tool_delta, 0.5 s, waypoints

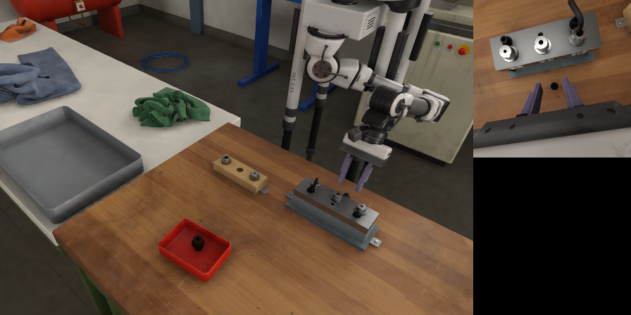R 311 612 662, -27 91 -31, -77 -1 64, 40. Base. Camera 679, 1 63 78, 100 -2 0

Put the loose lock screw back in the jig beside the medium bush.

R484501531501500500482 B500500500
